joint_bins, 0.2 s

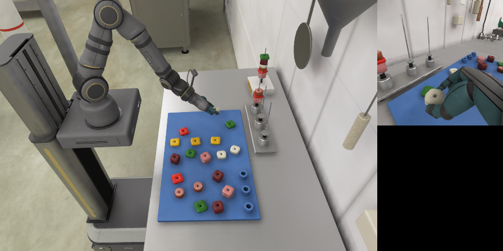R joints -35 24 -22 134 54 -32 41, 508 23 78, 63 26 -73, 39 -92 0, 18, tips 13 18 104, 13 60 105, 5 37 57. Torso joints 577. Base. Camera 463 -767 794, -6 70 -71, 100 1 -7

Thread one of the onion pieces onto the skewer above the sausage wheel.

112 122 129 111 198 121 72 8 128 128 128 128 128 128 128 128 128 128 128 128 128
